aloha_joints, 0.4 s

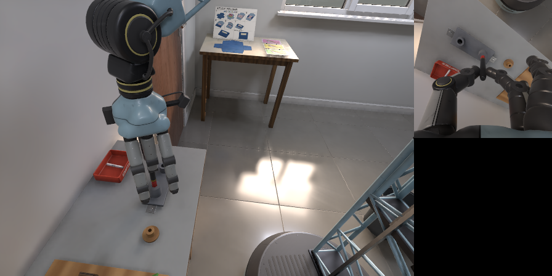R joints 62 94 65 106 78 -67 117, 647 -139 996, 0 0 -100, -34 94 0, 9, tips 0 -17 176, 30 95 176, 0 15 178, -30 96 176. Torso joints 873. Camera 551 212 1353, -8 -76 -64, -100 7 4
[1.080, 1.646, 1.138, 1.845, 1.370, -1.177, 2.050, 0.06, 0.000, -0.017, 0.176, 0.030, 0.095, 0.176, 0.000, 0.015, 0.178, -0.030, 0.096, 0.176, 0.873]

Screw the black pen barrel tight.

[1.077, 1.641, 1.133, 1.844, 1.373, -1.171, 1.986, 0.07, 0.000, -0.018, 0.176, 0.030, 0.094, 0.176, 0.000, 0.016, 0.178, -0.030, 0.096, 0.176, 0.873]
